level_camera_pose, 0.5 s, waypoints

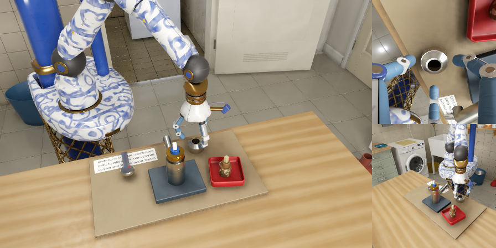R 24 714 741, 1 100 1, -55 1 -83, 68, tips 0 -42 147, 37 21 146, -36 21 146. Camera 781, -1 67 75, 100 1 0
R506678435501600501445501417068t500500500i500500500m500500500

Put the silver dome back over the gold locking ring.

R506688435501600501445501417068m500501500
